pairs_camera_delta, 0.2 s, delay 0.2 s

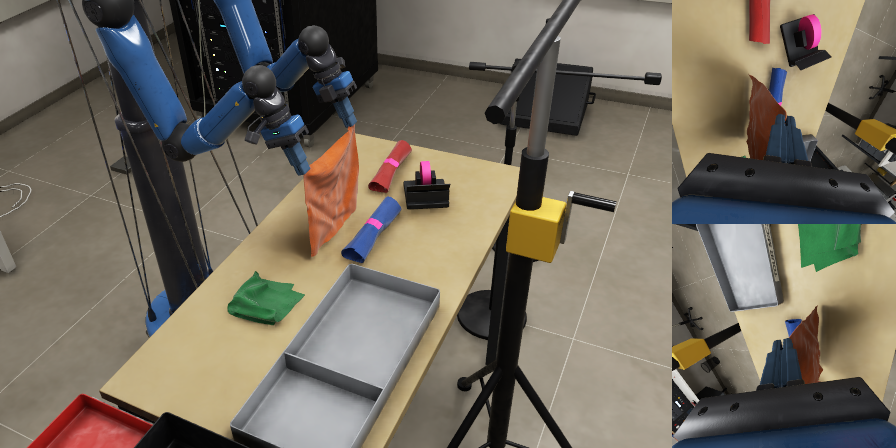R -79 -132 1627, 41 82 39, -78 10 61, 2. L 36 -268 1796, 41 82 39, 78 -10 -61, 2. Base. Camera 1165, -6 -80 -60

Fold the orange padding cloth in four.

R: position x=-13 y=+12 z=+17 rotation rx=+0.6 ry=-0.8 rz=+1.0 grip=-2 | L: position x=-11 y=+9 z=+21 rotation rx=+0.5 ry=-0.7 rz=+0.9 grip=-2 | base forward=+0 left=+0 turn_left=+0.0
